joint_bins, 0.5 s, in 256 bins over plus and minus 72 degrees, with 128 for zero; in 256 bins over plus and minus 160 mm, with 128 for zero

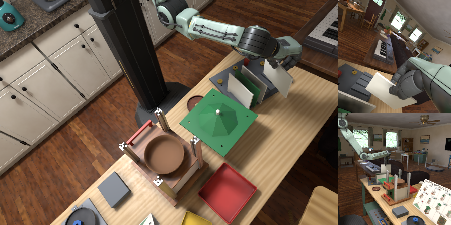R joints 9 25 76 44 -84 -66, 679 69 282, 6 17 -98, 50 85 17, 0, tips 20 46 149, 28 66 149, 4 65 149, -16 66 145. Torso joints 826. Base. Camera 770 -559 915, -43 31 -85, 78 60 -18

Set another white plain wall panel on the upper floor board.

145 137 131 128 126 138 0 128 128 128 128 128 128 128 128 128 128 128 128 128 128 128 128
